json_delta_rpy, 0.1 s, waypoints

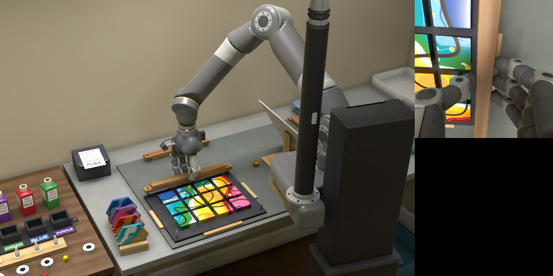R 478 343 72, 0 0 -100, 98 20 0, 20, tips 0 -22 175, 30 22 178, 0 22 178, -30 21 178. Base. Camera -1338 772 1363, 82 -23 -52, -27 -96 -1

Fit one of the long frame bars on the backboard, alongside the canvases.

{"arm": {"position": {"x": -0.2, "y": -0.8, "z": -4.4}, "rotation": {"roll": 0.1, "pitch": 0.1, "yaw": 0.0}, "grip": 0.04, "thumb": {"thumb_x": 0.0, "thumb_y": 17.1, "thumb_z": -6.5}, "index": {"index_x": 0.0, "index_y": -10.5, "index_z": -3.4}, "middle": {"middle_x": 0.0, "middle_y": -10.1, "middle_z": -3.2}, "ring": {"ring_x": 0.0, "ring_y": -8.8, "ring_z": -3.0}}, "base": {"forward": 0.6, "left": 0.0, "turn_left": 0.0}}
